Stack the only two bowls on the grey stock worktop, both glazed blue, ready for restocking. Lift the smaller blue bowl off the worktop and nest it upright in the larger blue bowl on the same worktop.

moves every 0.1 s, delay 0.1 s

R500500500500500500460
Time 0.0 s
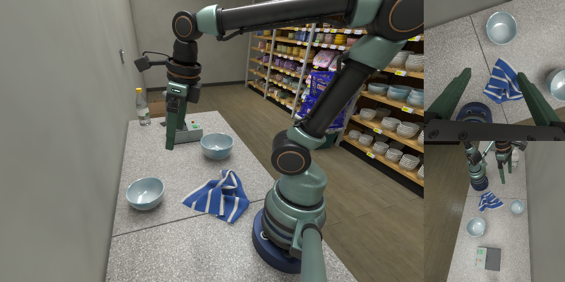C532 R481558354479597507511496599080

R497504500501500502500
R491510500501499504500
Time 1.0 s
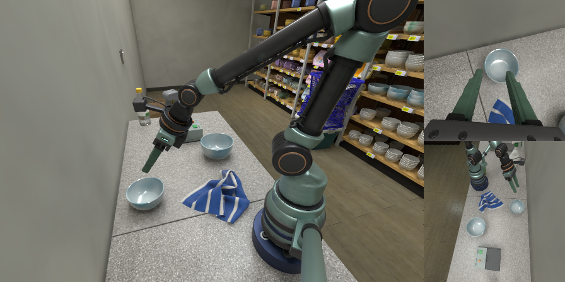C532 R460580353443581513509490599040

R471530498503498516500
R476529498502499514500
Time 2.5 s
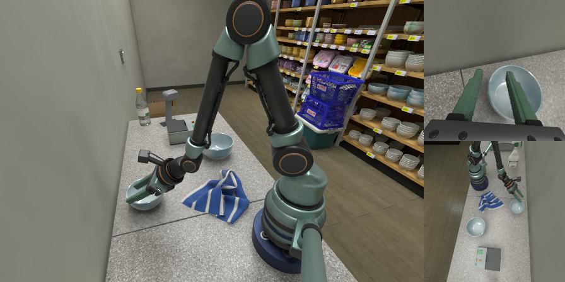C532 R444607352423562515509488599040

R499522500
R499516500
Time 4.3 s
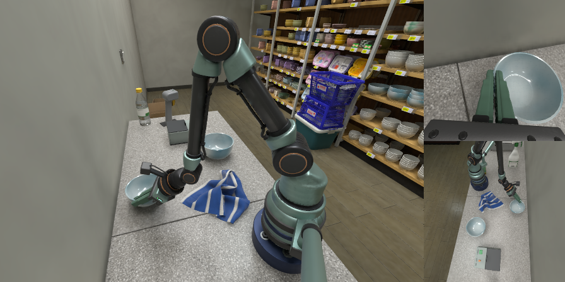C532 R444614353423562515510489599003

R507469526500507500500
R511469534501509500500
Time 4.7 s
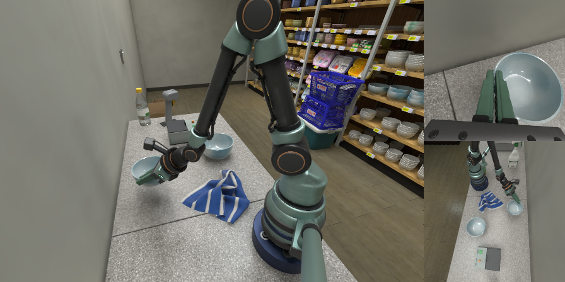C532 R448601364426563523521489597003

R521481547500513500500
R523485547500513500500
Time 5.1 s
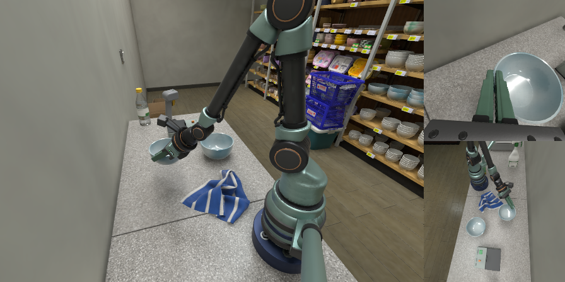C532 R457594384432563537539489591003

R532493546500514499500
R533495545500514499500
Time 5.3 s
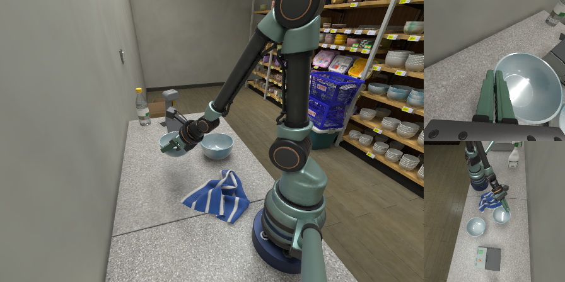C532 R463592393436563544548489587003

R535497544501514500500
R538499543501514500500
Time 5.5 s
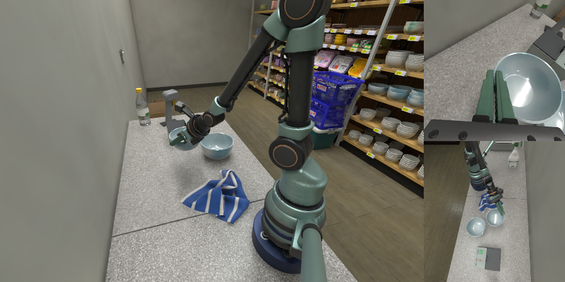C532 R470591402441564550557489582003

R539501540500514499500
R538503537500513499500
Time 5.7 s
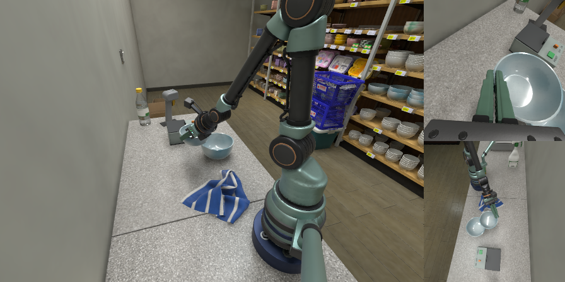C532 R478591411446563556565489575003

R535504533501512500500
R532505529501511500500
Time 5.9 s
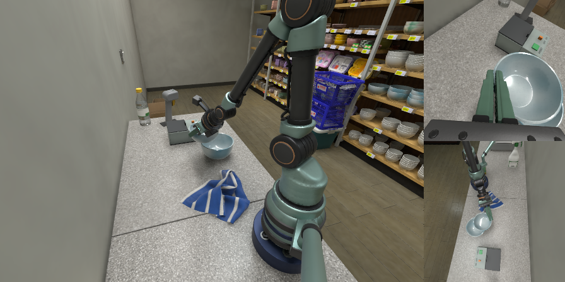C532 R485592418452564560572489569003

R527506524500509499500
R522506519500507499500
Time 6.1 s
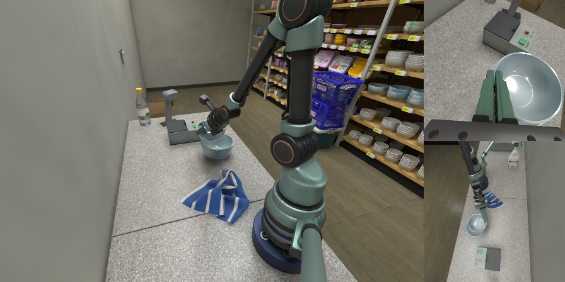C532 R491593424457564564577489563003

R516505514501505500500
R510503510501503500500
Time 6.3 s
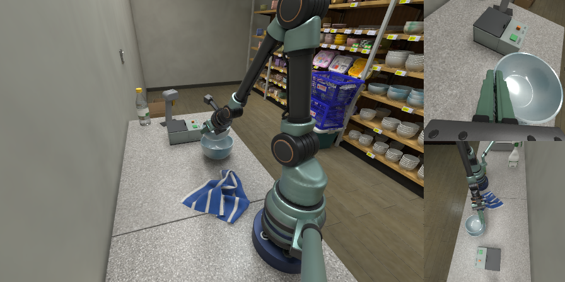C532 R495594427460564565579489560003

R506501506
hold
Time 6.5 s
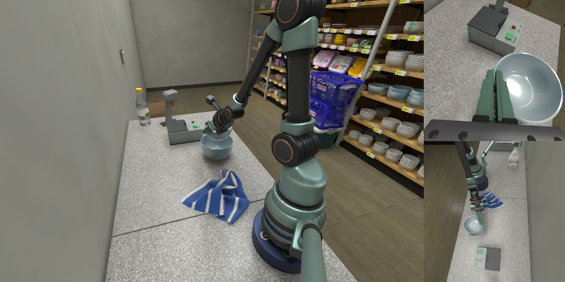C532 R497595429461564566580489558003

hold
R501500500
R501501500500500499500
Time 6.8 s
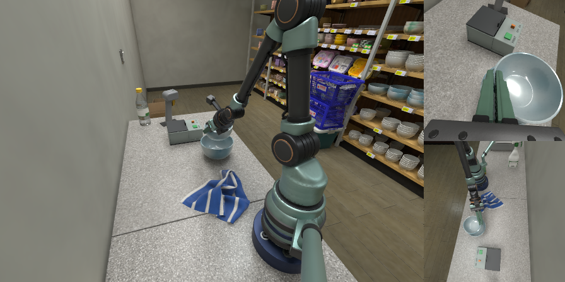C532 R497595429461564567581489558003

R501505501498500498500
R501511503496501497500
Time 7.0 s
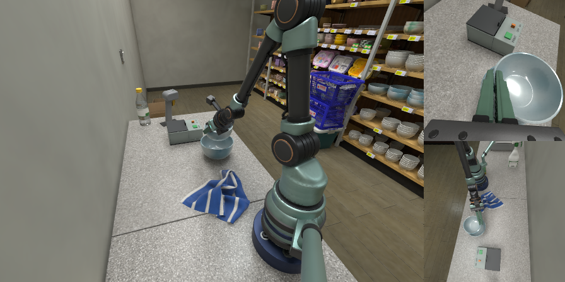C532 R497595429461564566580488558003

R501518503494501496500
R502523503494501496500
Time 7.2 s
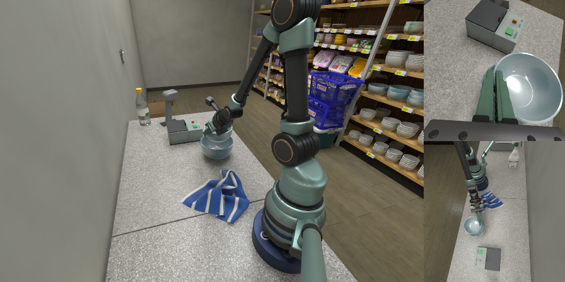C532 R497598430463568564580489558003

R502524503495501496500
R502523502497500497500
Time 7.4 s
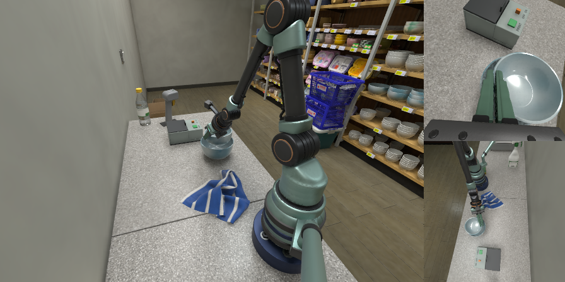C532 R497604431465572560580490559003

R501520501498500498500
R501517501
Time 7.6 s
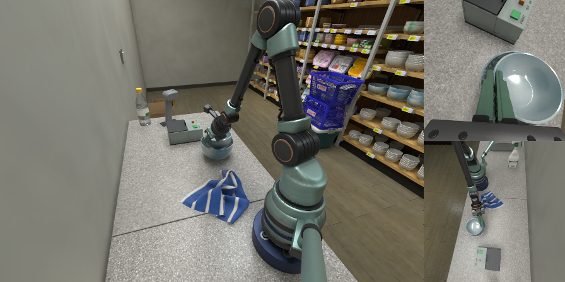C532 R497609431466574559580490559003

R501514501
R502511500
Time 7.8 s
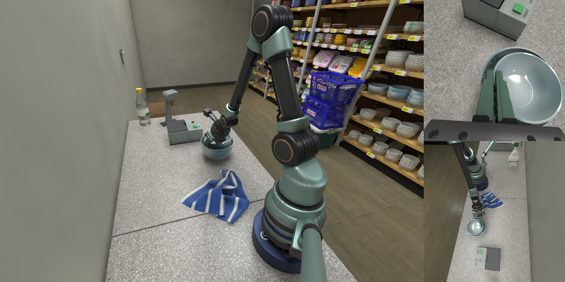C532 R497613431467574558580490559003

R502508500
R501505500
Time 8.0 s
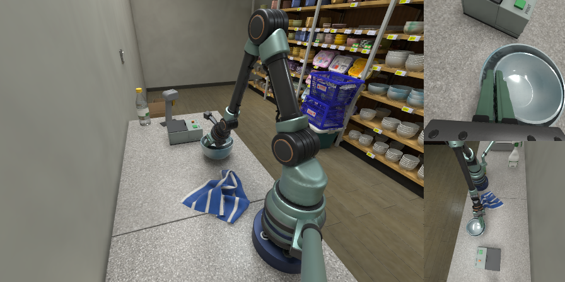C532 R497615431467574558580490559003

hold
R501501500
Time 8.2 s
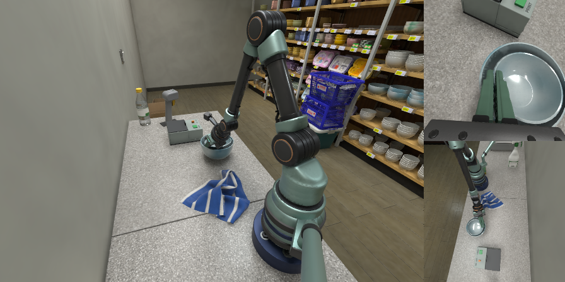C532 R497616431466574558580490559003

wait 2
R502501501499501500510
R503501502
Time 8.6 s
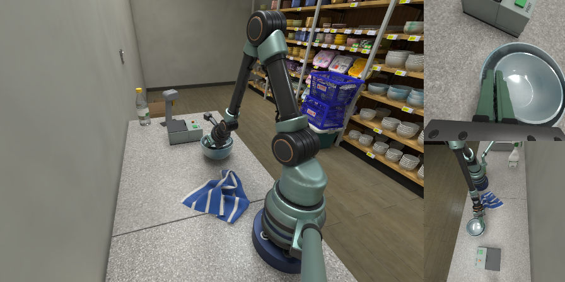C532 R497616431466574558580490559003

hold
R501500500
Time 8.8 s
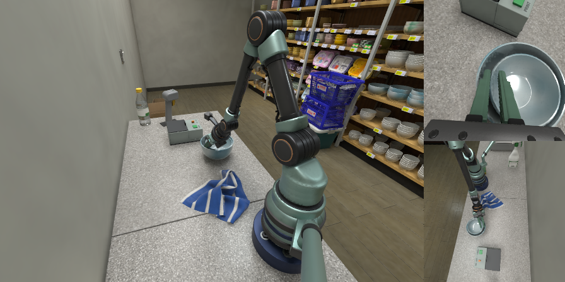C532 R498616432467574558581490558012

R502494498
R503486496
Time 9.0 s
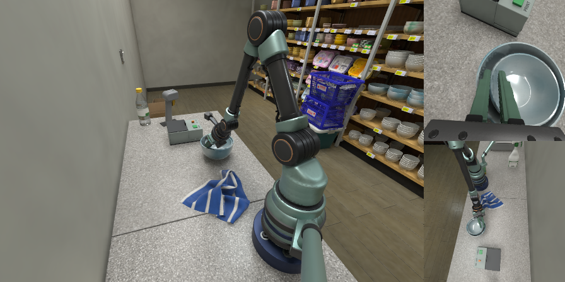C532 R498615431467574558581490558012

R504478494
R504472493501500500540
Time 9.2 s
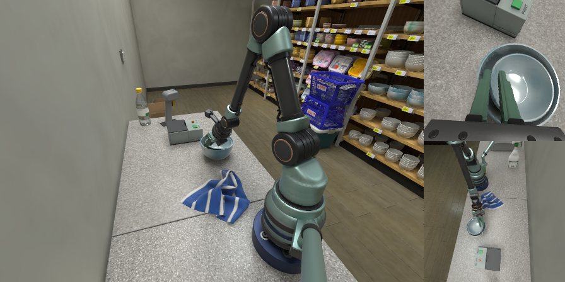C532 R499612430467574558581490558013

R505469492500500500540
R505468491500500500540
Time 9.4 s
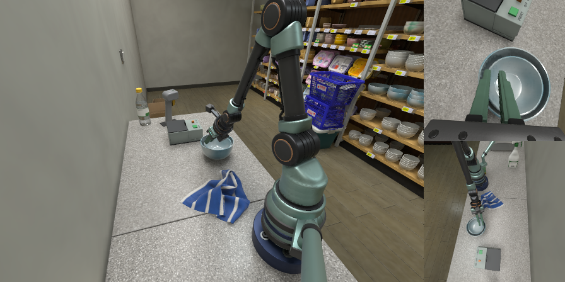C532 R500605428467574559581490558013

R505471491500500500540
R504476492500500500528
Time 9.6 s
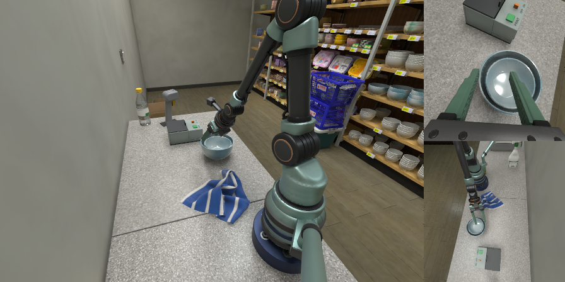C532 R501598426467574559581490558053

R503482494
R502488496
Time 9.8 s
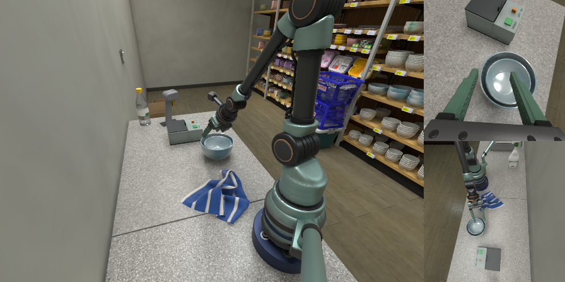C532 R502593425467574558581490558070

R501493498
hold
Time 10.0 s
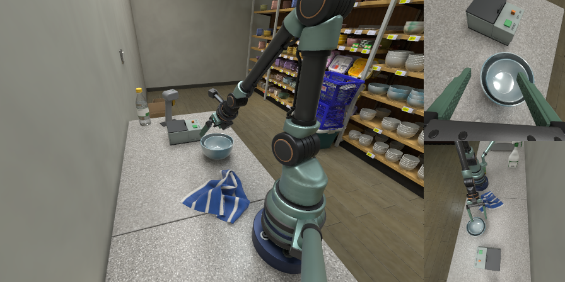C532 R502591424467574558581490558080

hold
hold
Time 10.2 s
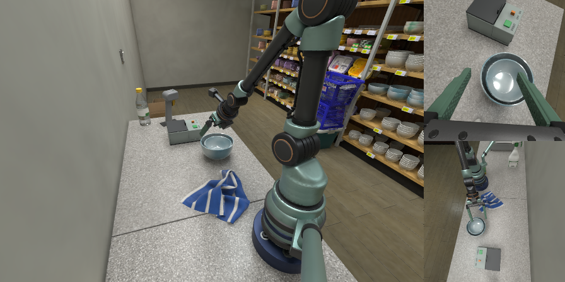C532 R502591424467574558581490558080

hold
hold
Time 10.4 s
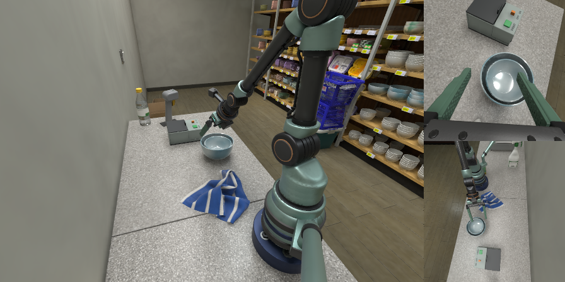C532 R502591424467574558581490558080

hold
hold
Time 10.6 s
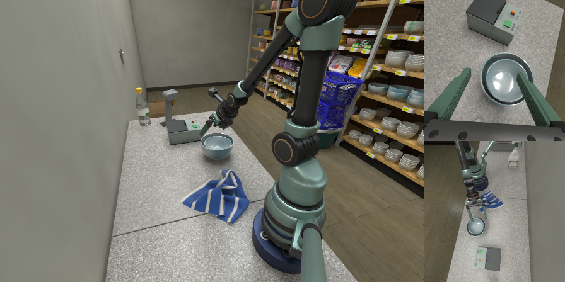C532 R502591424467574558581490558080

hold
hold
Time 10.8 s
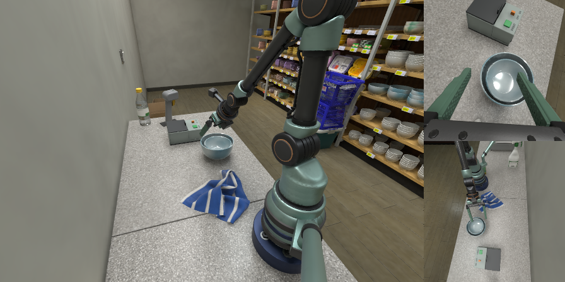C532 R502591424467574558581490558080

done
